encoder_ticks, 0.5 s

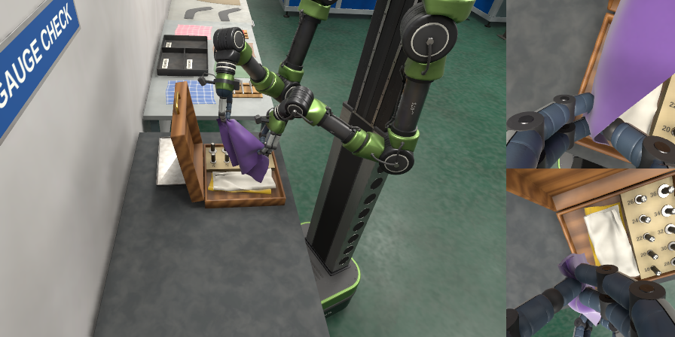R joints -8 9 130 30 -107 149, 465 -116 366, -1 0 -100, -56 -83 0, 0, tips 0 -16 143, 12 -4 145, -12 -3 145. L joints -42 -13 129 19 -80 120, 356 -30 249, 35 2 -94, -12 -99 -7, 0, tips 0 5 146, 12 -4 148, -12 -3 147. Torso joints 841. Base. Camera 882 783 1015, -39 -64 -66, -88 46 7
1961,2148,3526,2394,825,3745,0,0,-16,143,12,-4,145,-12,-3,145,1566,1897,3514,2268,1140,3417,0,0,5,146,12,-4,148,-12,-3,147,841,0,0,2048

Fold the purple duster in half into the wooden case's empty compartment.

1993,2133,3503,2458,813,3642,0,0,-1,137,12,-16,138,-12,-16,138,1580,1968,3507,2368,968,3476,0,0,-17,132,12,16,137,-12,15,137,841,0,0,2048
